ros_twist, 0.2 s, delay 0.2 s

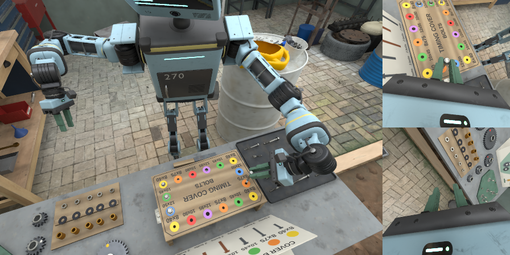R 344 -498 267, 43 0 -90, 89 -16 42, 33. L 598 204 208, -21 -70 -69, -96 28 1, 15. Base. Camera 886 -35 838, -64 5 -77, 10 99 -2

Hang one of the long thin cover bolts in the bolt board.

right_twist: {linear: {x: 0.000, y: 0.000, z: 0.000}, angular: {x: 0.00, y: 0.00, z: 0.00}}
right_gripper: {position: 0.033}
left_twist: {linear: {x: 0.000, y: 0.000, z: -0.036}, angular: {x: -0.05, y: -0.01, z: 0.00}}
left_gripper: {position: 0.000}
cmd_vel: {linear: {x: 0.000, y: 0.000}, angular: {z: 0.00}}
